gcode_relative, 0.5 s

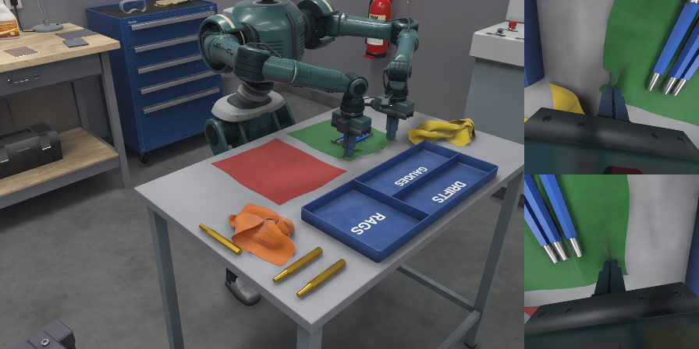R 472 -79 17, -1 1 -100, 100 0 -1, 2. L 488 111 17, 0 -1 -100, -100 -1 0, 2. Base. Camera 1262 -1114 665, -66 57 -49, 66 75 -2

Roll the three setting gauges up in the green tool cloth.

T1 G91 G1 X-13.4 Y-4.3 Z23.2 A-0.2 B-5.4 C0.2 S0.0
T2 G91 G1 X-14.4 Y4.2 Z23.4 A0.4 B-6.2 C-0.3 S0.0
